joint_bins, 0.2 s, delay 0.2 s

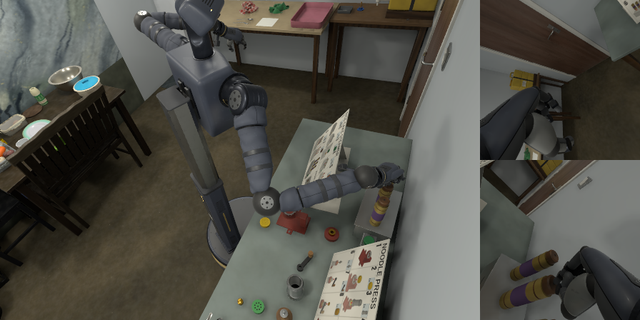R joints -33 43 44 101 73 -47 -47, 382 -593 1073, 29 -24 -93, 94 23 24, 0, tips 21 44 80, 17 51 125, 6 44 74, -10 40 66, -22 38 60. L joints 47 110 -52 138 67 -42 8, 395 404 1240, 23 35 -91, -85 53 -1, 32, tips 15 -15 124, 15 -79 126, 6 -43 74, -10 -41 66, -22 -39 59. Torso joints 909. Base. Camera -288 -876 1963, 26 62 -74, 83 -54 -15

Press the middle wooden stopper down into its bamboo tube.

127 129 130 130 128 126 130 0 128 128 128 128 127 128 128 128 128 128 128 128 128 128 128 128 127 129 128 128 127 129 84 128 128 128 128 128 128 128 128 128 128 128 128 128 128 128 128 128 128 128
